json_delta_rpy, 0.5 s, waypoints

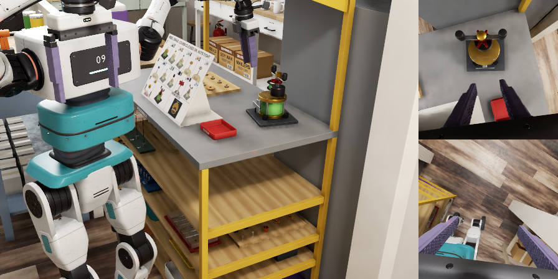R 385 -215 390, 0 0 -100, 0 -100 0, 128. L 207 615 245, 8 16 -98, 89 -45 0, 50. Base. Camera 1231 -768 727, -60 68 -43, 75 67 1

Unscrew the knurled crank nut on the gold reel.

{"left": {"position": {"x": 27.8, "y": 69.7, "z": -24.9}, "rotation": {"roll": -5.0, "pitch": 2.6, "yaw": -0.1}, "grip": 0.28}}
